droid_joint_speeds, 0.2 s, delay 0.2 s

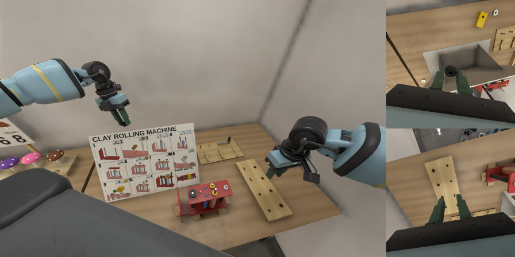R joints 101 40 -91 105 -94 87 -146, 463 -179 181, 0 1 -100, -51 86 1, 28. L joints 125 68 -110 85 -70 89 23, 466 455 266, -6 -21 -98, 14 -97 20, 27. Torso joints 485. Base. Camera 135 26 617, 72 24 -65, 31 -95 0

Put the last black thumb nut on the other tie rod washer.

[0.03, 0.01, 0.01, 0.02, 0.01, 0.02, 0.01, 0.74, 0.14, -0.26, 0.03, 0.33, 0.03, -0.16, -1.07, 0.86, -0.006, 0.000, 0.000, 0.00]
